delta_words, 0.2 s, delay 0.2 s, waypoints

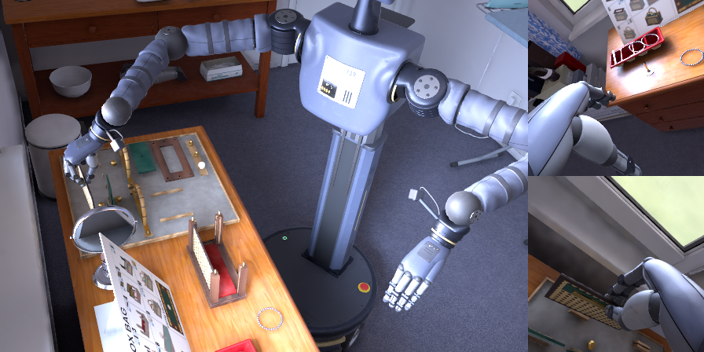R -387 1023 1080, -1 100 0, -93 0 -38, 0, tips 15 38 124, 24 52 125, 7 53 125, -10 42 58, -22 41 53. L 408 979 757, 0 100 0, 73 0 68, 96, tips 15 12 123, 21 -106 124, 4 -106 125, -13 -107 122, -28 -104 102. Base. Camera 1202, 6 67 74, 100 -9 0

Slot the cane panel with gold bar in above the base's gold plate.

R right 67 up 66 away 20 tipaway 0t501506498i498496499m500498500r499500500l500500500 L right 0
